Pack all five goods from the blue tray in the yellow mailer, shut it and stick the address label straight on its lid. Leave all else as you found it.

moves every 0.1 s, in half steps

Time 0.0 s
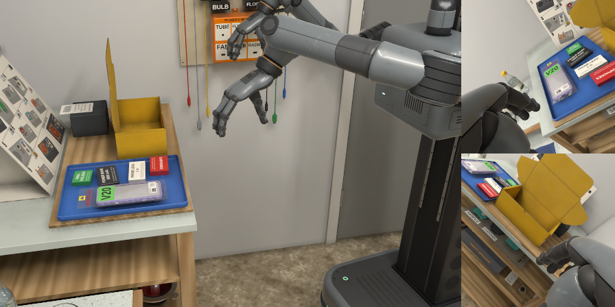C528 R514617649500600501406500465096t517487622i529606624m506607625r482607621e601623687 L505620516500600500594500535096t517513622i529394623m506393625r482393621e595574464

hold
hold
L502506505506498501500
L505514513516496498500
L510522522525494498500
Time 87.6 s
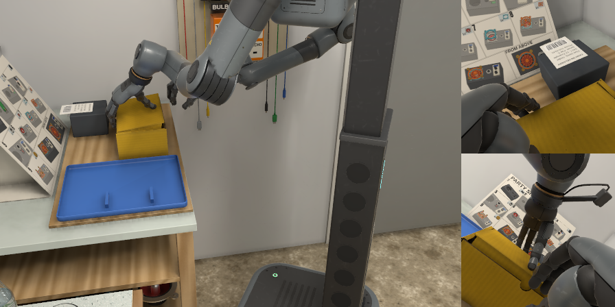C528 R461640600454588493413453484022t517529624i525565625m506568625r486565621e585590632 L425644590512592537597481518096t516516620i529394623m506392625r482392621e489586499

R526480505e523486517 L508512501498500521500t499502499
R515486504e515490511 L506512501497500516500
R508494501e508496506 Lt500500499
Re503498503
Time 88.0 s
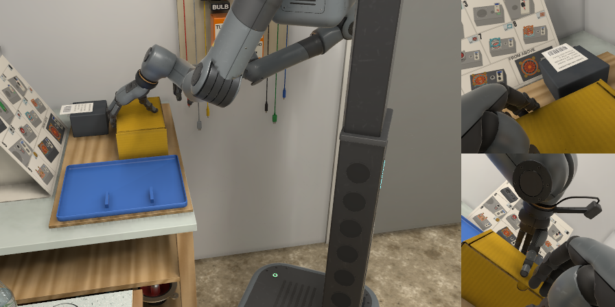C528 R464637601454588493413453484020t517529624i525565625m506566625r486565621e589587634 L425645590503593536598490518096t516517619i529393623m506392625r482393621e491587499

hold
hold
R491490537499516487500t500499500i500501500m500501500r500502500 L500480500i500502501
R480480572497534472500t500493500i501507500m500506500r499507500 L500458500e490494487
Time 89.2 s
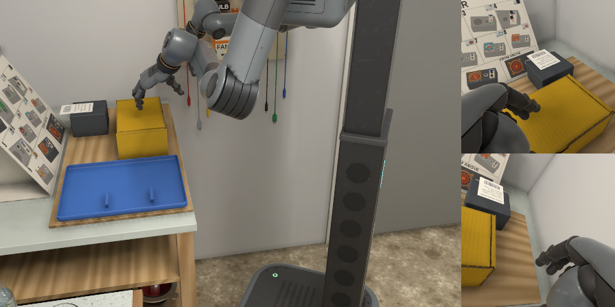C528 R456627638501600501408500540096t517489622i529604624m506605624r482604621e565583652 L449628585516587548599483498096t517513622i529395624m506393625r482393621e500586479

Rr500503500 L545488491508510497500
Rr500502500
L502500501
hold
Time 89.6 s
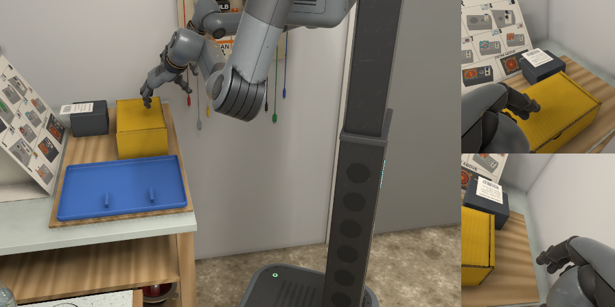C528 R456627638500600501409500540096t517487622i529606623m506607624r482607621e565583652 L453626585518585549598482495096t517513622i529395624m506393625r482393621e503586475

hold
hold
R501500498
hold
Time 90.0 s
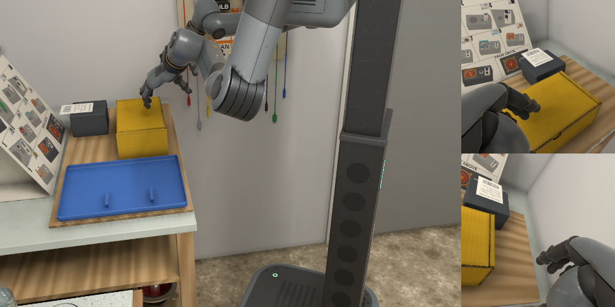C528 R456627638500600501409500540096t517487622i529606623m506607624r482607621e565583652 L453627585518585549598482495096t517513622i529395624m506393625r482393621e503586475

hold
hold
hold
hold
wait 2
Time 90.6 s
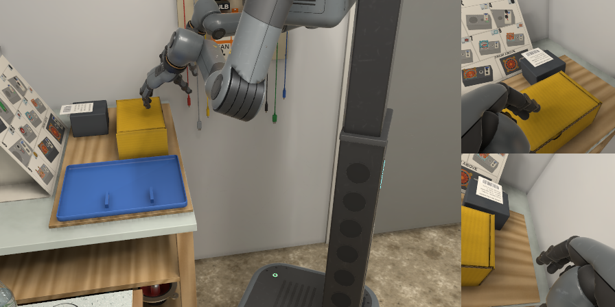C528 R456627638500600501408500540096t517487622i529606623m506607624r482607621e565583652 L453627585518585549598482495096t517513622i529395624m506393625r482393621e503586475

hold
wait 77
B500500502
B503500509
B506500522
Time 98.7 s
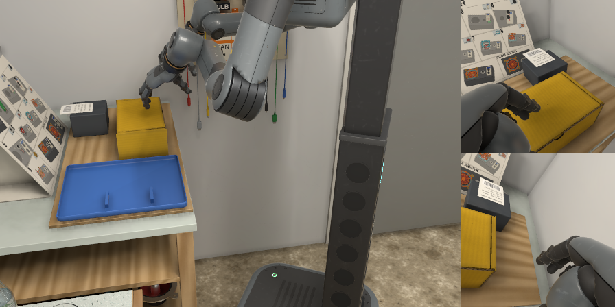C528 R454627636500600501408500539096t517487622i529606623m506607624r482607621e564583652 L452626583517585549598482496096t517513622i529395624m506393625r482393621e503586475

B510500536
R494500498 L497502497 B513501549
R495500496 B516501558
L497500497 B518501566
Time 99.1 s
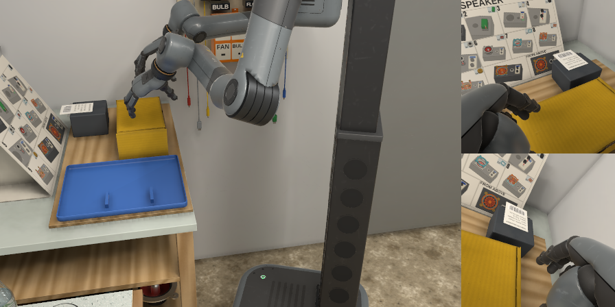C528 R436627620500600501403500524096t517487622i529606623m506607624r482607621e545583653 L443627568510585551598482511096t517513622i529395624m506393625r482393621e509585469

B520501570
B521501574
B521502575
R499500497 B520502574
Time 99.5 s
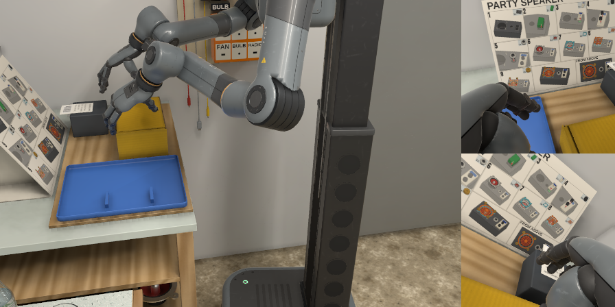C528 R418627597500600501400500505096t517487622i529606623m506607624r482607621e514583649 L434627546499585552594482530096t517513622i529395624m506393625r482393621e520585462

B519501568
B517501560
R503500503 B515501552
B512501543
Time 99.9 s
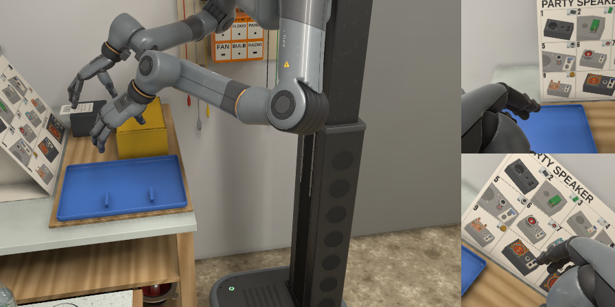C528 R404627570500600501401500486096t517487622i529606623m506607624r482607621e489583640 L430627524490585551586482547096t517513622i529395624m506393625r482393621e530585458

B508501529
B504500515
R503498503 L501500503
hold
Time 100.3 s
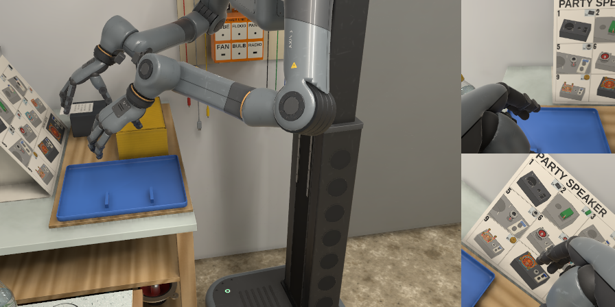C528 R401627562500600502402500480096t517487622i529606623m506607624r482607621e482583637 L429627517487585551583482552096t517513622i529395624m506393625r482393621e533585457

hold
hold
R498500499 L500500500
hold
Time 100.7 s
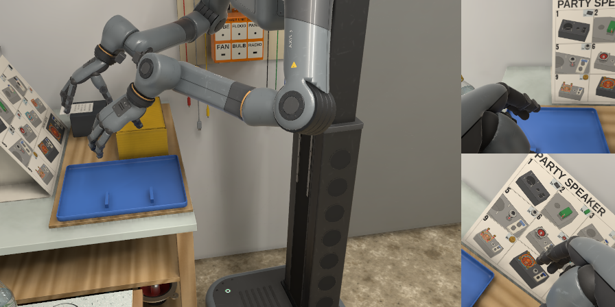C528 R401627563500600501402500480096t517487622i529606623m506607624r482607621e482583637 L430627517487585550583482552096t517513622i529395624m506393625r482393621e533586457

hold
hold
hold
hold
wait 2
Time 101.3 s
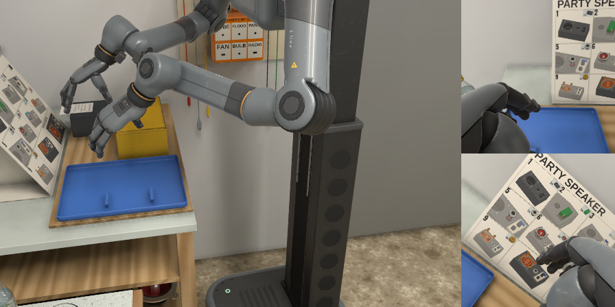C528 R401627563500600501402500480096t517487622i529606623m506607624r482607621e482583637 L430627517487585550583482552096t517513622i529395624m506393625r482393621e533586457

hold
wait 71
R495502507
R474508526505500498500e494500498
R443516563511502494500e489500491
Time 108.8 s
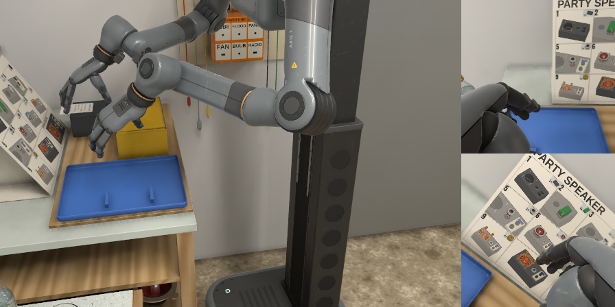C528 R400628564500600502402500480096t517487622i529606623m506607624r482607621e482583637 L430627517487585550583482552096t517513622i529395624m506393625r482393621e533586457

R416522599514504488500e483500488
R405526631511504485500e479498489
R412526645507502483500e477498488
R430526644501502483500e480496487
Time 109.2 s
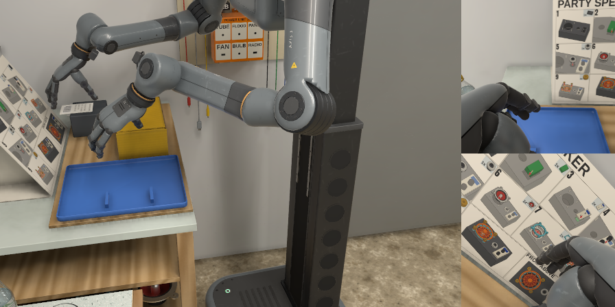C528 R381633592511599510402513483096t517487622i529606623m506607624r482607621e477582634 L430627517487585550583482552096t517513622i529395624m506393625r482393621e533586457

R452524623496502485500e481496488
R472518590491502490500e486498492
R488512554494500493500e493500495
R495504522
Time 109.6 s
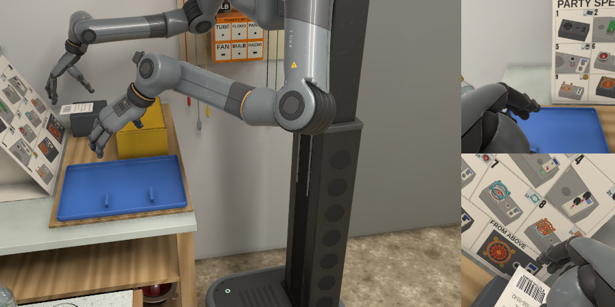C528 R374638612521598505404522483096t517487622i529606623m506607624r482607621e474582632 L430627518487585550583482552096t517513622i529395624m506393625r482393621e533586457

hold
hold
hold
hold
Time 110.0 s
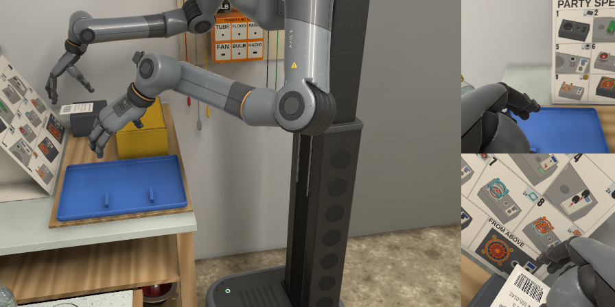C528 R374638613521598505404522483096t517487622i529606623m506607624r482607621e474582632 L430627517487585550583482552096t517513622i529395624m506393625r482393621e533586457

hold
hold
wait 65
R500504500
R499520502500498500500
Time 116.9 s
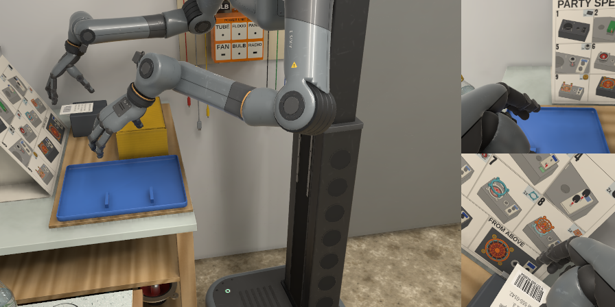C528 R374639613521598506404521482096t517487622i529606623m506607624r482607621e474582632 L430627517487585550583482552096t517513622i529395624m506393625r482393621e533586457

R498536504500496500500
R498536504
R499528502
R500522500
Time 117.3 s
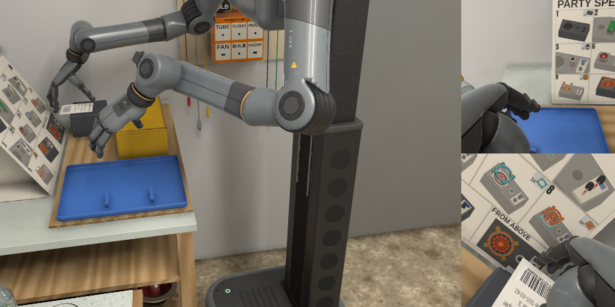C528 R374646613521598506404522481096t517487622i529606623m506607624r482607621e473582631 L430627517487585550583482552096t517513622i529395624m506393625r482393621e533586457

R500520500
R500512500
hold
hold
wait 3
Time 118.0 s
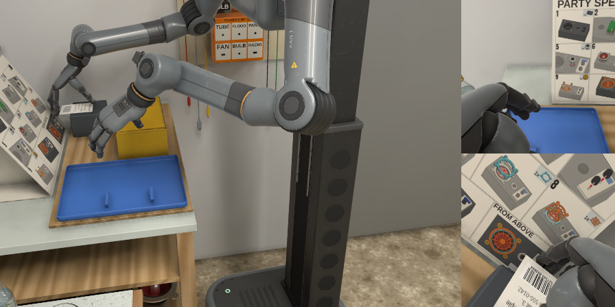C528 R374648613521598506404522481096t517487622i529606623m506607624r482607621e473582630 L430627517487585550583482552096t517513622i529395624m506393625r482393621e533586457

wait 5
Rt500502500i499494501m500497500r500497500
R500500500499500497500t500507501i499488501m500491500r501492500
R500500500500500496500t500512502i499485501m500487501r501488500
Rt500515501i499494500m500487500r501488500
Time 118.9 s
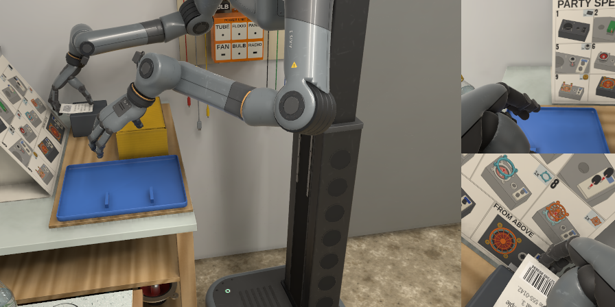C528 R374648613523597506405523481082t517496623i528593625m506596625r483597621e472582630 L430627517487585550583482552096t517513622i529395624m506393625r482393621e533586457

R500500500502500496500t500514500i500504500m500488500r501488500
R500500500t500512500m500488500r501488500
R500500500502500496500t500501500i500497500m500501500r500495500
R500500500500500496500t500505500i499488500m500500499r500496500
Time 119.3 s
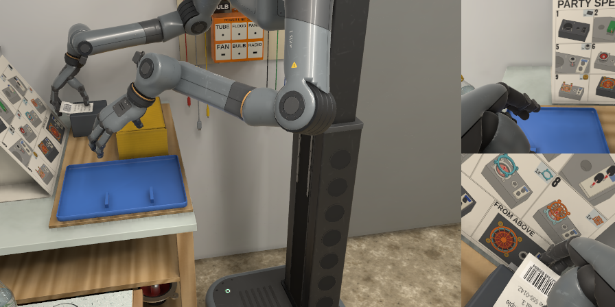C528 R374648613525597507405526481066t517508624i528597625m506585625r484585621e471581629 L430627517487585550583482552096t517513622i529395624m506393625r482393621e533586457

R498498499500500496500t500502500i500498500m500497500
R496498500t500504500i500497500m500495500r500495500
R496500500502500496500t500503500i499494500m500495500
Rt500503500i499488500m500496500
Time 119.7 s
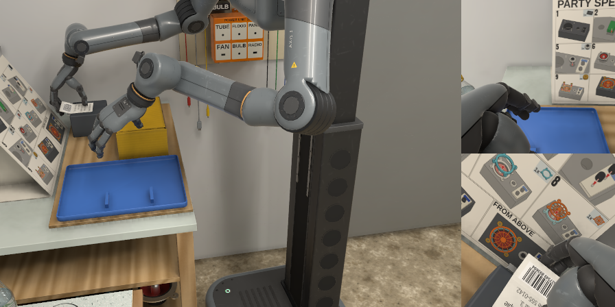C528 R373648613528596507406529481058t517512624i527589625m506583624r484581621e469581628 L430627517487585550583482552096t517513622i529395624m506393625r482393621e533586457

R498500499502500496500t500504500i500499500m500498500
R496500498t500501500i500499500m500499500
R496500498501500498500t500499500i500499500
R496502498500500496500t500504500i500495500m500499500
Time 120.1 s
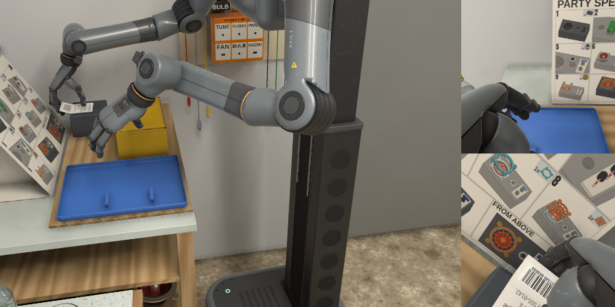C528 R373648613530595508407531482052t517514624i527584625m506580624r484580621e467580628 L430627517487585550583482552096t517513622i529395624m506393625r482393621e533586457

R494502498t500499500i500498500
R494500499502500496500t500502500i500499500
Rt500498500i500499500
R498500499
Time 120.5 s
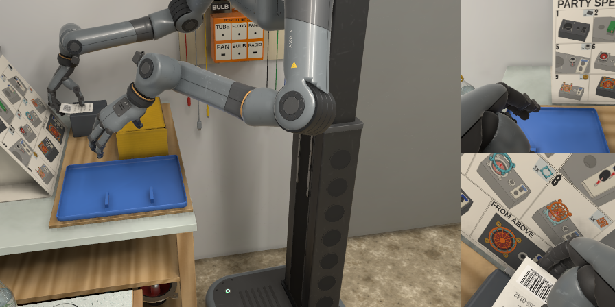C528 R372649613532594508408533482049t517514624i527581625m506580624r484580621e465579626 L430627517487585550583482552096t517513622i529395624m506393625r482393621e533586457

hold
Ri500499500
hold
hold
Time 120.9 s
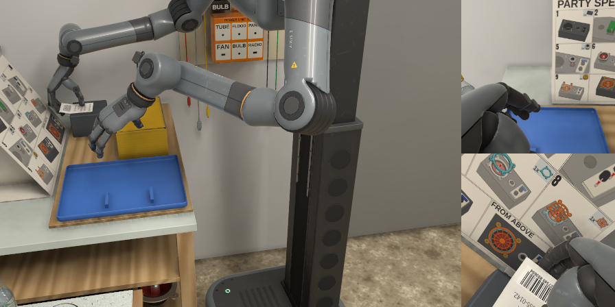C528 R372649613532594508407533482050t517514624i527580625m506580624r484580621e464579626 L430627517487585550583482552096t517513622i529395624m506393625r482393621e533586457

hold
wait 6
R498494499t500504500i500496500m500496500r500496500
R498488499t500505500i500495500m500495500r500495500
R498484499i500495500m500495500r500495500
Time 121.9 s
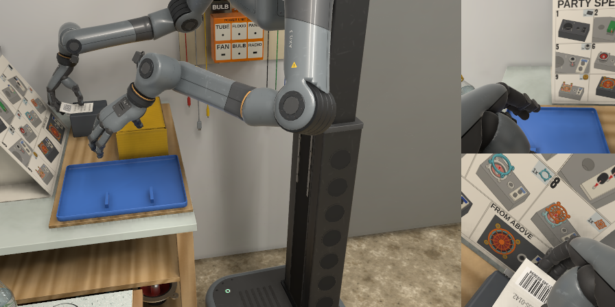C528 R371647613532594508407533482044t517516624i526577625m506576624r485577621e464579626 L430627517487585550583482552096t517513622i529395624m506393625r482393621e533586457

R497484501t500504500i499495500m500495500r500495500
R499486502t500504500i500495500m500495500r500495500
R502486501t500504500i499495500m500495500r500495500
R503490499t500504500i499494500m500495500r500495500
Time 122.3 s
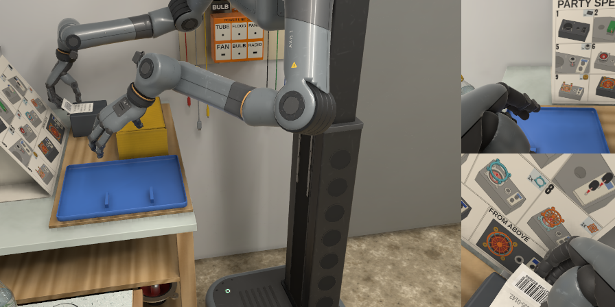C528 R371644613532594508407533482033t517521624i526571625m506570624r485571621e465578627 L430627517487585550583482552096t517513622i529395624m506393625r482393621e533586457

R502492501t500504500i499494500m500495500r500495500
R500494500t500504500i499494500m500495500r500495500
Rt500505500i499494500m500495500r500495500
R496500498t500505500i499494500m500495500r500495500
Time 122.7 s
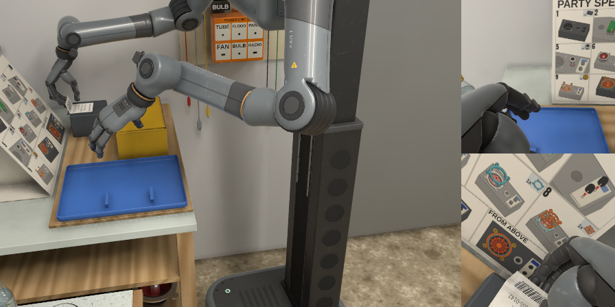C528 R371643613532594508407533482021t517526624i525563625m506564624r486565621e465578628 L430627517487585550583482552096t517513622i529395624m506393625r482393621e533586457

R494502498t500505500i499494500m500495500r500495500
R494502498t500505500i499494500m500495500r500495500
R494502499t500505500i499493500m500495500r500495500
R494502499t500505500i499493499m500495500r500495500
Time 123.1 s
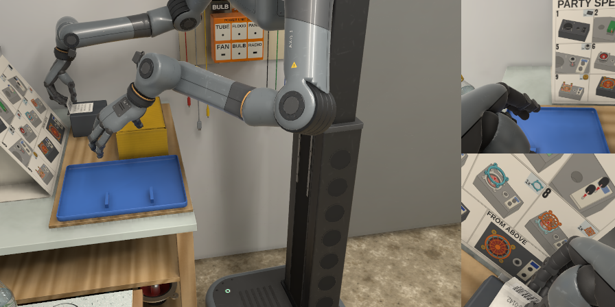C528 R370643612532594508408533482008t517532624i524556625m506558625r486558621e463578627 L430627517487585550583482552096t517513622i529395624m506393625r482393621e533586457

R494502498t500505500m500495500r500495500
R494502498t500505500m500495500r500495500
R494500499t500505500
Rt500503499m500500499r501494500
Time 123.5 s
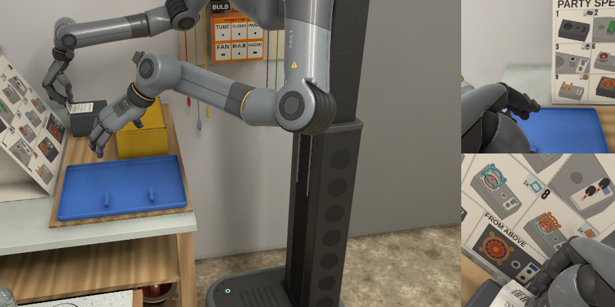C528 R369644612532594508408533482000t517537624i524552625m506552625r487553621e462577626 L430627517487585550583482552096t517513622i529395624m506393625r482393621e533586457

R500498500t500507497i500495498m500499498
R508492501t501511495i499492497m500498498
R515484504t501512496
R522476505501500498500m500498499
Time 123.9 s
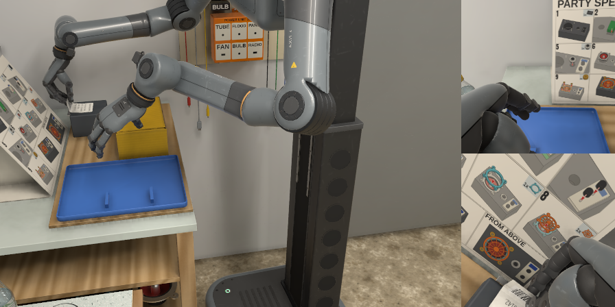C528 R370642612532594508407533482000t517538623i524552625m506552623r487548621e464578627 L430627517487585550583482552096t517513622i529395624m506393625r482393621e533586457

R530472506501500494500
R534464506502500490500m500497499
R540458508503500484500
R545450511503500477500
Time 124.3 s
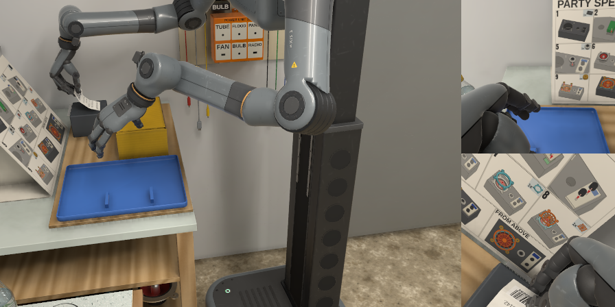C528 R377634614539592509410540482000t517539623i524551624m506553624r487548621e467578631 L430627517487585550583482552096t517513622i529395624m506393625r482393621e533586457

R553450509506502472500
R552460505503516473500
R549476497501532478500 L499500506500502500500
R545490491499544482500 L494506539500510500500
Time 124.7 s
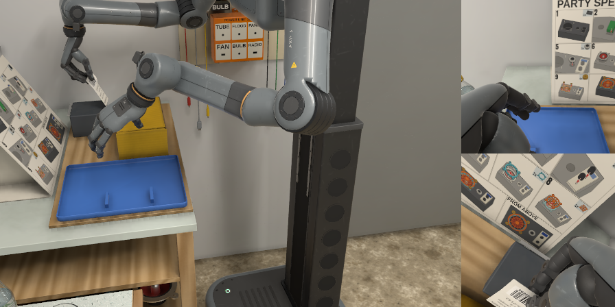C528 R388626615553584507416554490000t517539623i524551624m506553624r487548621e469578633 L430627518487585550583482552096t517513622i529395624m506393625r482393621e533586457

R541500489497550486500 L488512573500518500500
R540504489497552488500 L484514589500522500500
R542506488497552488500 L483514591500524500500e448508530
R545504487497552488500 L485512591502524501500e445506531
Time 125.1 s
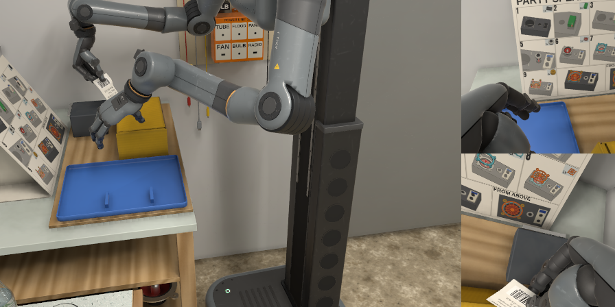C528 R398626611560578480426563523000t517539623i524551624m506553624r487548621e475583631 L427630536495585552591482538096t517513622i529395624m506393625r482393621e523588464

R545502487497552488500 L486512590502524501500e447506536
R548502486498554490500 L486514588500522500500e448504541
R550504484497554492500 L486512583500520500500e450500540
R553504483496552494500 L491506551502514501500
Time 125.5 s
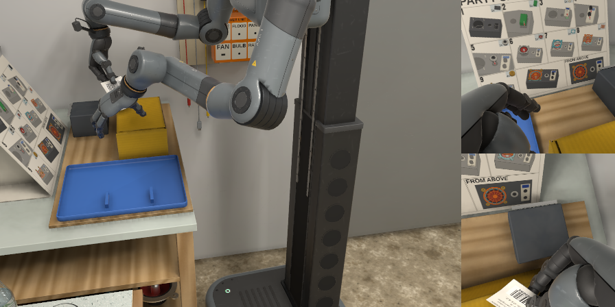C528 R407626608553573458443568546000t517539623i524551624m506553624r487548621e486589626 L424632553503585552595482524096t517513622i529395624m506393625r482393621e511589472

R556502481497552497500t502510497m500496498 L497502516
R559500479498554499500
R560500478498554499500e577514477
R559500479496554498500e580504497
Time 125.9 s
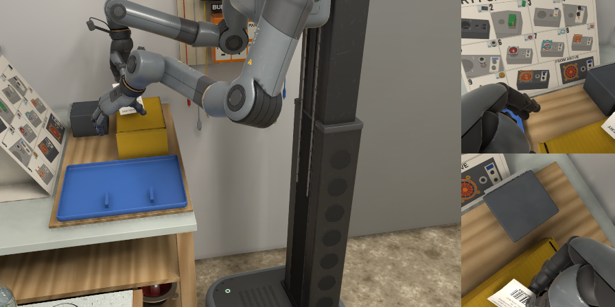C528 R420626603530572437470570565000t517539623i524551624m506552624r487548621e502594619 L424633557505585553596482519096t517513622i529395624m506393625r482393621e510589473

R555502482496550498500e576498506
R534502491496530498500e548498505
R511500496498510499500
hold
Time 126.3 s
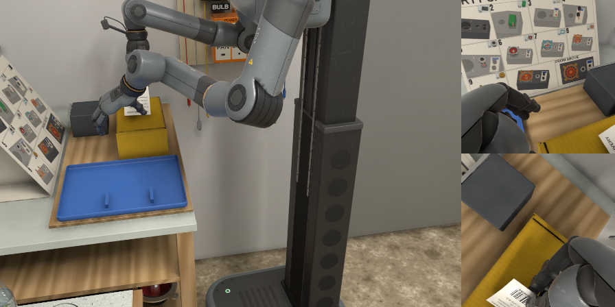C528 R428626600514570430486571569000t517539623i524551624m506552624r487548621e513594620 L424633557505585553596482520096t517513622i529395624m506393625r482393621e510589473

hold
hold
hold
hold
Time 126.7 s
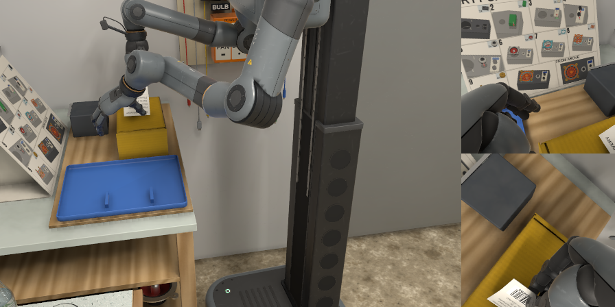C528 R427627600514570430487571569000t517539623i524551624m506552624r487548621e512594620 L424633557505585553596482520096t517513622i529395624m506393625r482393621e510589473

hold
hold
hold
hold
